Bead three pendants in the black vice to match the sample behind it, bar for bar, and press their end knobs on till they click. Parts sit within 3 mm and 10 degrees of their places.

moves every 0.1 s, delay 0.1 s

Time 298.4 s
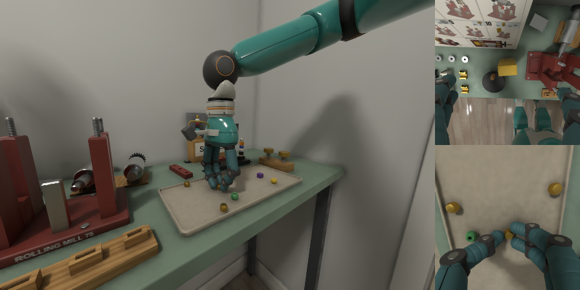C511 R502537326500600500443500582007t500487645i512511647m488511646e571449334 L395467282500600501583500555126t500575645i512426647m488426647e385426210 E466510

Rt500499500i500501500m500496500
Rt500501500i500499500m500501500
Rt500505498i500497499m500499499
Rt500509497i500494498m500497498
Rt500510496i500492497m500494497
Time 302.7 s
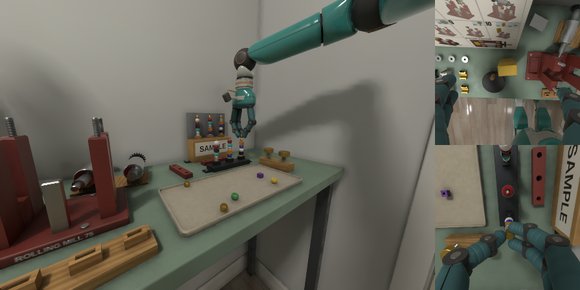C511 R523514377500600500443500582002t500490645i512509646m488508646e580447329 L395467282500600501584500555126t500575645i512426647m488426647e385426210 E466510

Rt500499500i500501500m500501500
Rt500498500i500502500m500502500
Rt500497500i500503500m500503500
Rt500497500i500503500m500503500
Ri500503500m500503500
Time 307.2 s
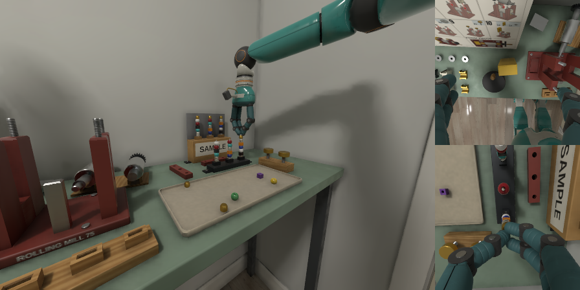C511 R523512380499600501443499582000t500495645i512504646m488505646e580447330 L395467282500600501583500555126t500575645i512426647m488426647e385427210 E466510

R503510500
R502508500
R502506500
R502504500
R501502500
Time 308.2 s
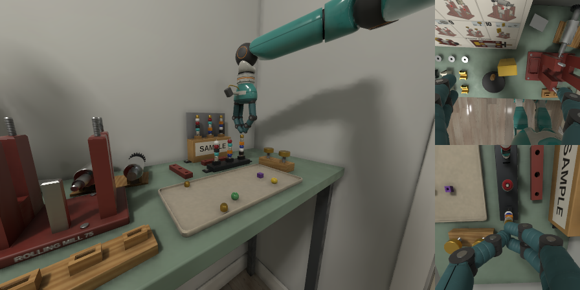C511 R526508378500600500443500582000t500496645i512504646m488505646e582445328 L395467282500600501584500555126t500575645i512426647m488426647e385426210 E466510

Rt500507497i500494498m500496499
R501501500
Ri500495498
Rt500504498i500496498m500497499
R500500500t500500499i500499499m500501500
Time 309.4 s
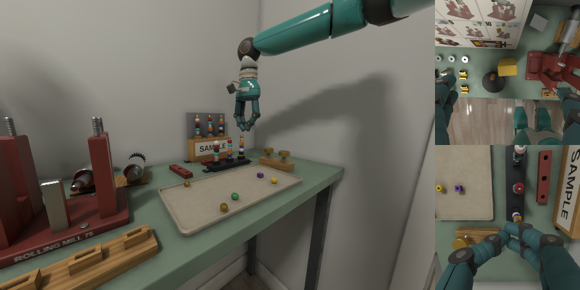C511 R524508371501600500436500577000t500493645i512506646m488507646e585445326 L395467282500600501584500555126t500575645i512426647m488426647e385426210 E466510

R486502458500482500500
R486504458500482500500
R486505458499481501500
R486506458499481501500
R487508459499482500500e497496500
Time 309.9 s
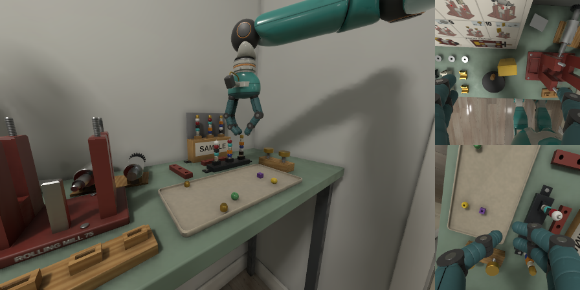C511 R516510347500600501412499547013t500485645i512514647m488515647e588445325 L395467282500600501583500555126t500575645i512426647m488426647e385426210 E466510

R487510458499481500500
R486511459500481500500
R487513460500482500500
R487515460499482500500
R487517461499482500500
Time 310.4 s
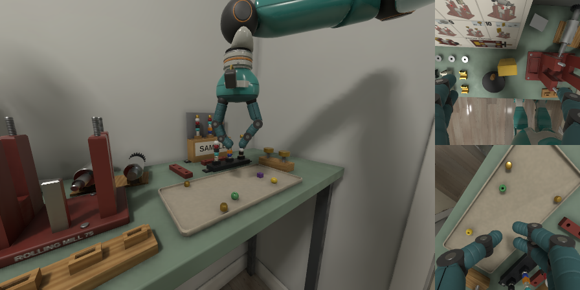C511 R509516326500600501402500518013t500485645i512514647m488515647e582443327 L395467282500600501583500555126t500575645i512426647m488426647e385426210 E466510

R487521464500481500500
R489525467499481500500
R492527474499484500500e475504510
R494527482500486501500e479505508
R497518490500491501500
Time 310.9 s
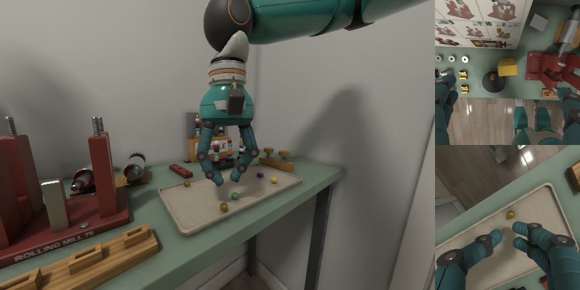C511 R504529309500600501401500484013t500485645i512515647m488515647e569445333 L395467282500600501584500555126t500575645i512426647m488426647e385426210 E466510

R499508496
R500501500
hold
hold
R500503502
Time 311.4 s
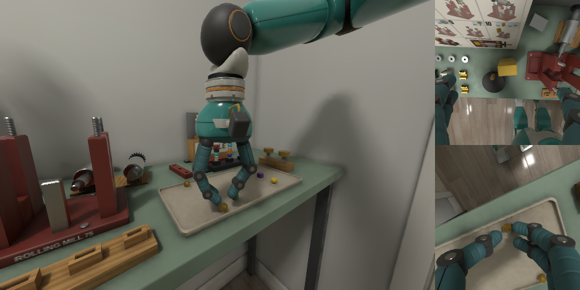C511 R503532307500600501402500479013t500485645i512515647m488515647e568446333 L395467282500600501584500555126t500575645i512426647m488426647e385426210 E466510

R501507503499499499500
R501510502
R500511501
R500509501
R500506500
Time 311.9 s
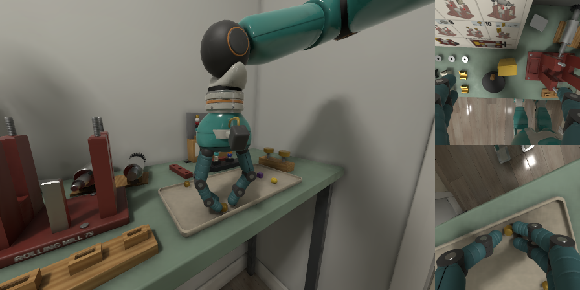C511 R503537308500600499402500478013t500485645i512515647m488515647e567449334 L394467282500600501583500555126t500575645i512426647m488426647e385426210 E466510

R500503500
R500502500
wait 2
Rt500504500i500496500m500496500
hold
Ri500495500m500496500
Rt500499500i500500501m500496500
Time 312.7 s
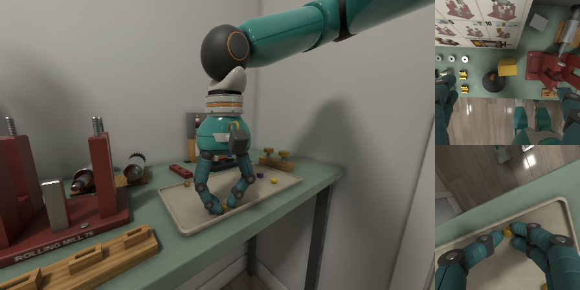C511 R503537308500600500402500478008t500487645i512512647m488511646e567449335 L394467282500600501583500555126t500575645i512426647m488426647e385426210 E466510

Rt500499500m500496500
Ri500501500m500496500
Rm500495500
Rt500501500i500498500m500499500
Rt500505499i500495499m500499499
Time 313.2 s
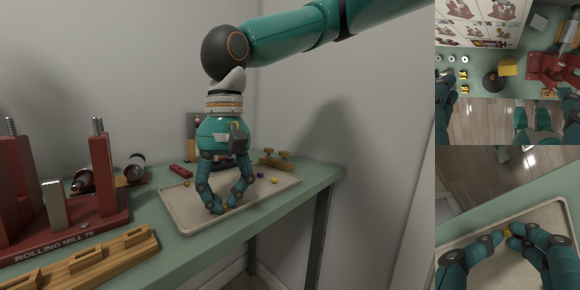C511 R503537308500600500402500478006t500486645i512512646m488506646e567449335 L395467282500600501583500555126t500575645i512426647m488426647e385426210 E466510

Rt500508497i500493497m500498498
Ri500493497m500496498
Rt500507497i500492497
hold
hold
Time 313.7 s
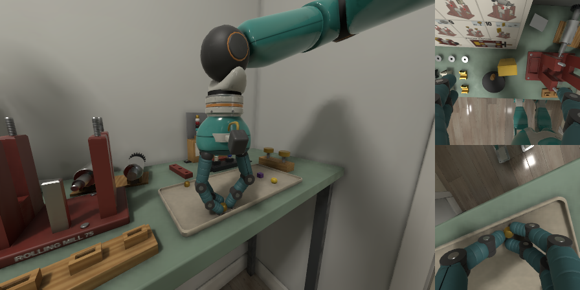C511 R503537308500600500402500478001t500489644i512511646m488503644e567449335 L395467282500600501583500555126t500575645i512426647m488426647e385426210 E466510

R501499500
R501495501500501500500
R501483506500505500500t500504499
R501472513500509500500t500501500i500494499m500502501
R503466525500513500500i500495499m500503501
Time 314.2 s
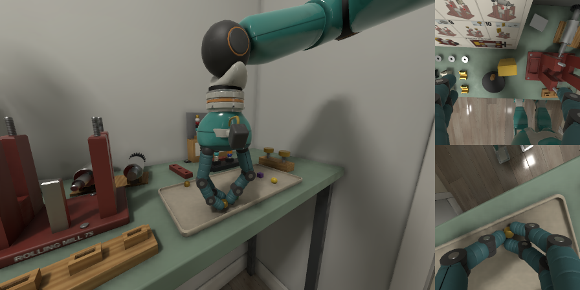C511 R503532310500600500401500483001t500489645i512511646m488502644e571446333 L394467282500600501584500555126t500575645i512426647m488426647e385426210 E466510

R504467535500515500500
R505471543500516500500t500503499m500501501
R505476547500516499500t500503499i500498499m500499500e513494493
R505482547500516499500t500501501i500499501m500500501
R503490530501510500500t500502501i500498501m500500501
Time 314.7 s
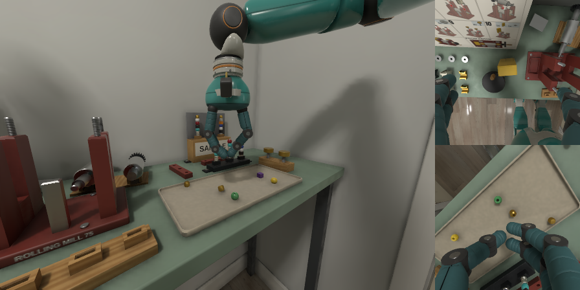C511 R506517331500600499401500512000t500491644i512506645m488504645e580443328 L395467282500600501583500555126t500575645i512426647m488426647e385426210 E466510

R502498510501503500500t500502501i500498501m500500501
Rt500504501
Rt500502499i500498499m500498499
R500500500500500500500t500505497i500495498m500495498
Rt500508496i500493497m500493497
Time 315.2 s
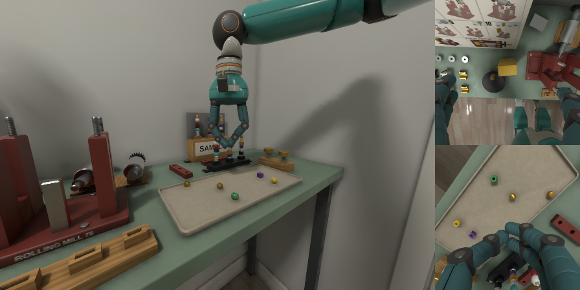C511 R507515337500600500402500518000t500494645i512504646m488504646e580443328 L394467282500600501583500555126t500575645i512426647m488426647e385426210 E466510

Rt500506497i500495498m500495498
R499500499500498500500t500503499i500498499m500498499
R498499496500494500500t500497500i500503500m500503500
R496499493500489500500t500491501i500510501m500510501
R495501490500485500500t500488501i500513501m500513501
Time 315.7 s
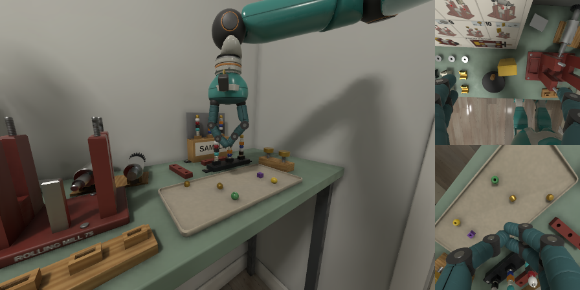C511 R506515335500600500400500509000t500492645i512506646m488506646e580443328 L395467282500600501583500555126t500575645i512426647m488426647e385426210 E466510

R494504490500483500500
R494506490500483500500
R495508491500483500500
R496510492500483500500
R497511493500483500500
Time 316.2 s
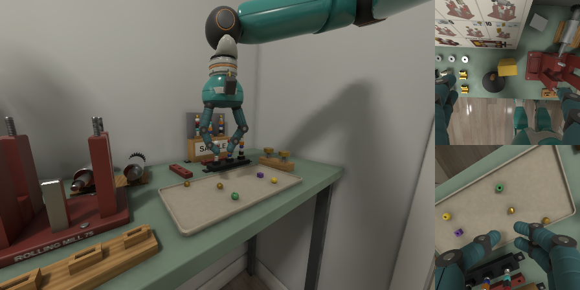C511 R503519330500600500403500477017t500482646i512516647m488516647e576444330 L395467282500600501584500555126t500575645i512426647m488426647e385426210 E466510

R497511494500482501500
R497512495500482501500e495501502
R498512496500483500500
R498512497500483500500
R499513497500483500500
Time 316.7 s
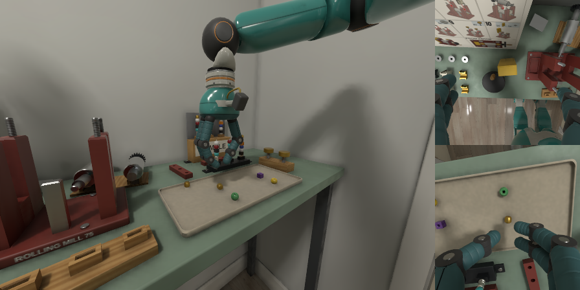C511 R502526327500600500418500443017t500482646i512516647m488516647e574446332 L394467282500600501584500555126t500575645i512426647m488426647e385426210 E466510

R499512498500484500500
R499510499500486500500
R500508500500490500500
hold
R500501500500499500500
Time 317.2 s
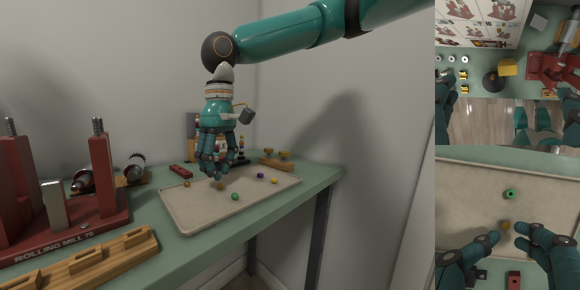C511 R501530327500600500429500429017t500482646i512516647m488516647e573448333 L395467282500600501584500555126t500575645i512426647m488426647e385426210 E466510

hold
hold
R503506498
R505512497
R504513498
R501510500
